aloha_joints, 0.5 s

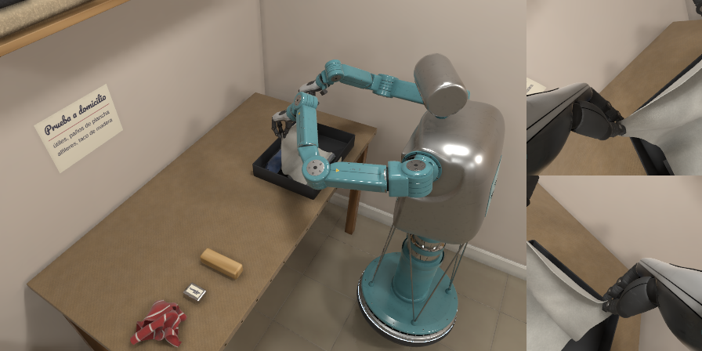R joints 87 19 -56 84 41 -94 48, 636 -104 1052, 4 0 -100, 100 0 4, 0, tips 15 37 125, 22 49 125, 4 49 126. L joints 89 21 -61 85 44 -91 51, 636 105 1040, 4 0 -100, -100 0 -4, 0, tips 16 -39 125, 22 -53 126, 4 -49 126. Torso joints 265. Base. Camera -46 1203 2006, 43 -60 -68, -84 -54 -6
[1.549, 0.365, -1.057, 1.483, 0.771, -1.588, 0.890, 0.00, 0.016, -0.039, 0.125, 0.022, -0.053, 0.126, 0.004, -0.049, 0.126, 1.527, 0.324, -0.972, 1.463, 0.722, -1.645, 0.845, 0.00, 0.015, 0.037, 0.125, 0.022, 0.049, 0.125, 0.004, 0.049, 0.126, 0.265, 0.000, 0.000, 0.000]

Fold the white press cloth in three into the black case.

[1.535, 0.369, -1.057, 1.518, 0.778, -1.617, 0.912, 0.00, 0.017, -0.057, 0.119, 0.020, -0.040, 0.121, 0.005, -0.045, 0.123, 1.500, 0.354, -0.964, 1.549, 0.736, -1.692, 0.877, 0.00, 0.016, 0.054, 0.120, 0.020, 0.040, 0.122, 0.005, 0.043, 0.123, 0.265, 0.000, 0.000, 0.000]
